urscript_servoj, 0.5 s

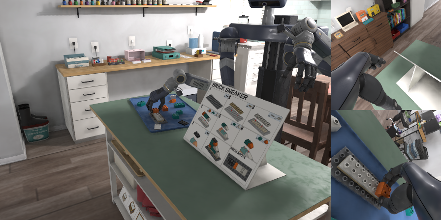R joints -37 41 56 89 -48 -69 -12, 558 -305 40, -8 -32 -94, 94 -34 4, 25, tips 13 28 124, 23 68 125, 5 69 125, -10 43 56, -22 42 51. L joints 75 86 -49 117 61 -108 86, 439 369 316, 34 -17 -93, -56 -83 -5, 96, tips 15 12 123, 21 -106 124, 4 -106 125, -13 -107 122, -28 -104 102. Torso joints 530. Base. Camera 1365 814 569, -58 -73 -36, -79 62 -1
servoj([-0.6455, 0.7105, 0.9850, 1.5562, -0.8323, -1.2069, -0.2070]) # right
rq_move(189) # right
set_thumb([0.013, 0.028, 0.124]) # right
set_index([0.023, 0.068, 0.125]) # right
set_middle([0.005, 0.069, 0.125]) # right
set_ring([-0.010, 0.043, 0.056]) # right
set_little([-0.022, 0.042, 0.051]) # right
servoj([1.3172, 1.5091, -0.8601, 2.0364, 1.0714, -1.8824, 1.5078]) # left
rq_move(0) # left
set_thumb([0.015, 0.012, 0.123]) # left
set_index([0.021, -0.106, 0.124]) # left
set_middle([0.004, -0.106, 0.125]) # left
set_ring([-0.013, -0.107, 0.122]) # left
set_little([-0.028, -0.104, 0.102]) # left
set_torso([0.530])
set_base([0.000, 0.000, 0.0000])

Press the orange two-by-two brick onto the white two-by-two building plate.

servoj([-0.6476, 0.7331, 1.0031, 1.5573, -0.8419, -1.2163, -0.2348]) # right
rq_move(186) # right
set_thumb([0.013, 0.027, 0.124]) # right
set_index([0.023, 0.070, 0.125]) # right
set_middle([0.005, 0.070, 0.125]) # right
set_ring([-0.010, 0.042, 0.056]) # right
set_little([-0.021, 0.041, 0.051]) # right
servoj([1.3165, 1.5114, -0.8577, 2.0355, 1.0735, -1.8842, 1.5080]) # left
set_base([0.000, 0.000, 0.0001])
